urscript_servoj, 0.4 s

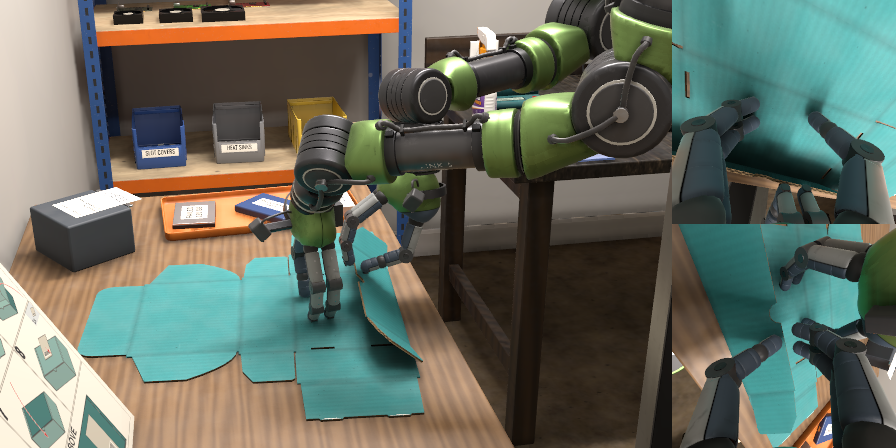R joints -31 -14 101 11 -85 31, 397 -33 59, 59 14 -79, 81 -10 58, 10, tips 0 -11 142, 12 17 147, -12 17 147. L joints -23 5 76 36 -59 116, 466 -2 20, 1 1 -100, 27 -96 0, 53, tips 0 36 146, 12 -35 147, -12 -35 147. Torso joints 781. Base. Camera 513 1135 596, -6 -92 -38, -100 8 -2
servoj([-0.5471, -0.2415, 1.7636, 0.1847, -1.4905, 0.5323]) # right
rq_move(234) # right
set_thumb([0.000, -0.011, 0.142]) # right
set_index([0.012, 0.017, 0.147]) # right
set_middle([-0.012, 0.017, 0.147]) # right
servoj([-0.4022, 0.0865, 1.3254, 0.6198, -1.0281, 2.0187]) # left
rq_move(147) # left
set_thumb([0.000, 0.036, 0.146]) # left
set_index([0.012, -0.035, 0.147]) # left
set_middle([-0.012, -0.035, 0.147]) # left
set_torso([0.781])
set_base([0.000, 0.000, 0.0000])

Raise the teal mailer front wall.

servoj([-0.5458, -0.2406, 1.8423, 0.1992, -1.6434, 0.5518]) # right
rq_move(151) # right
set_thumb([0.000, -0.044, 0.147]) # right
set_index([0.012, 0.026, 0.147]) # right
set_middle([-0.012, 0.026, 0.147]) # right
servoj([-0.3981, 0.0839, 1.3284, 0.6147, -1.0483, 2.0086]) # left
rq_move(101) # left
set_thumb([0.000, 0.051, 0.146]) # left
set_index([0.012, -0.042, 0.147]) # left
set_middle([-0.012, -0.042, 0.147]) # left
set_torso([0.780])
set_base([0.000, 0.000, -0.0001])
